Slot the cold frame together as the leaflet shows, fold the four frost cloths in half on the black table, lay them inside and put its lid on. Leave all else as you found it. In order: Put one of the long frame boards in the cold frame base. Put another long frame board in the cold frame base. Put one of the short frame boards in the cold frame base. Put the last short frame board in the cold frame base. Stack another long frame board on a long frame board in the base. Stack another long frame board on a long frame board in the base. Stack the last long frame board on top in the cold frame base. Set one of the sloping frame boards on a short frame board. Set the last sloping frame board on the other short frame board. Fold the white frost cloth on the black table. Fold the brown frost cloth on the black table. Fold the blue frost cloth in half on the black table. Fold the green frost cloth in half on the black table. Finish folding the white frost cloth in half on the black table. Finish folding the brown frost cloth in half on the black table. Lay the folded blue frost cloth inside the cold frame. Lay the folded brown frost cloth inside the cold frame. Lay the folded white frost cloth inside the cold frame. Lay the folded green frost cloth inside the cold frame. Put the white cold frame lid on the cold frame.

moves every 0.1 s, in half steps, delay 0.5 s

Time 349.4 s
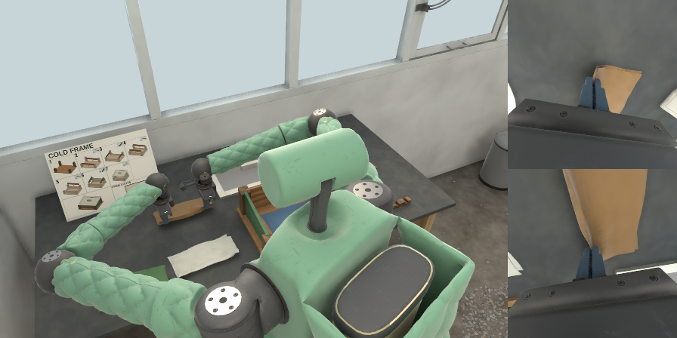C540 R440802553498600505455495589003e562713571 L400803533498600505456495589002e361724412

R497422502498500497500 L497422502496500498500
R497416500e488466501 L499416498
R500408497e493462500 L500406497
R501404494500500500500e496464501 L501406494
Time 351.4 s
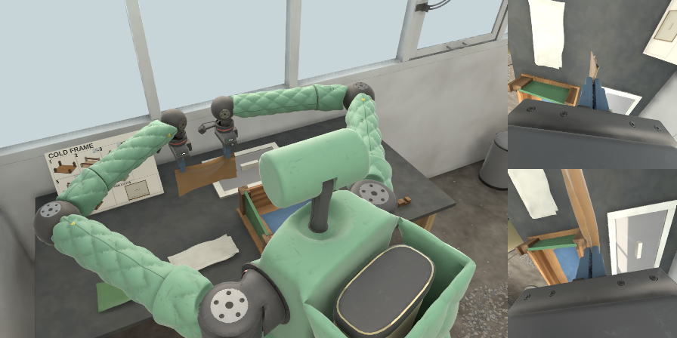C540 R471741557500600500457500590003e597688569 L430741538500600500457500590002e367693428

R594496506 L591498510
R594496506502502499500 L593498509500502500500
R594496506502502499500 L593496509
R594498506500502500500 L593496509500502500500
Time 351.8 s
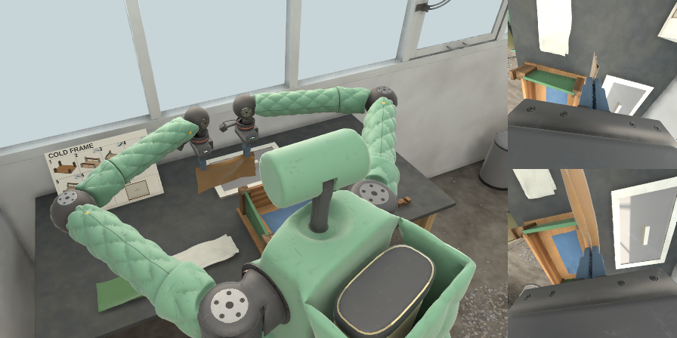C540 R491741559500600500458500591003e617690564 L450741540500600500458500591002e375692439

R594496506500502500500 L594498511
R595496508 L594498511502502499500
R594496506499502498500 L593496509502504499500
R592498508 L590498509
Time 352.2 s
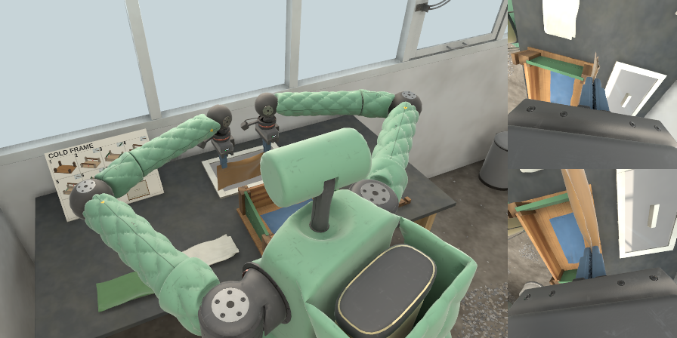C540 R511741561500600500459500591003e636692556 L469741543500600500459500591002e384692449

R588506506500502500500 L587506508
R578518505 L577520508
R554536503502502499500 L552538504
R528552502 L528552502
